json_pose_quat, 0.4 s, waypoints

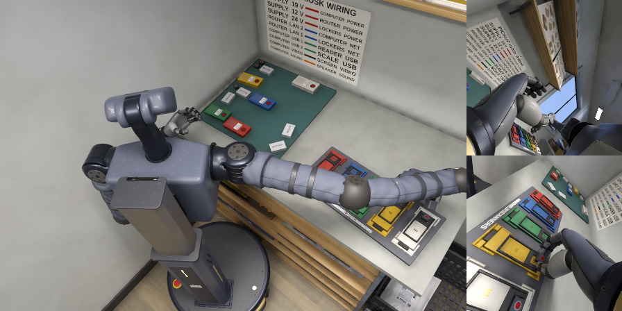R 97 -748 73, 0 0 -100, 65 76 0, 17, tips 15 30 124, 24 62 126, 6 62 125, -10 43 56, -22 41 51. L 268 -23 281, -52 -77 38, -85 41 -34, 52, tips 15 -14 124, 21 -80 125, 4 -80 125, -12 -81 122, -27 -83 109. Base. Camera -494 -379 1154, 57 17 -80, 9 -99 -15
{"right": {"position": [0.097, -0.748, 0.073], "rotation": [0.000, 0.347, 0.938, -0.001], "gripper": 0.017, "thumb": [0.015, 0.030, 0.124], "index": [0.024, 0.062, 0.126], "middle": [0.006, 0.062, 0.125], "ring": [-0.010, 0.043, 0.056], "little": [-0.022, 0.041, 0.051]}, "left": {"position": [0.268, -0.023, 0.281], "rotation": [0.648, 0.164, -0.532, 0.520], "gripper": 0.052, "thumb": [0.015, -0.014, 0.124], "index": [0.021, -0.080, 0.125], "middle": [0.004, -0.080, 0.125], "ring": [-0.012, -0.081, 0.122], "little": [-0.027, -0.083, 0.109]}, "base": [0.000, 0.000, 0.000]}

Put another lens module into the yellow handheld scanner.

{"right": {"position": [0.097, -0.749, 0.060], "rotation": [0.000, 0.351, 0.936, -0.001], "gripper": 0.003, "thumb": [0.016, 0.045, 0.119], "index": [0.023, 0.054, 0.123], "middle": [0.006, 0.054, 0.122], "little": [-0.021, 0.041, 0.051]}, "left": {"position": [0.268, -0.024, 0.281], "thumb": [0.015, -0.013, 0.124], "ring": [-0.012, -0.080, 0.122], "little": [-0.028, -0.084, 0.110]}}
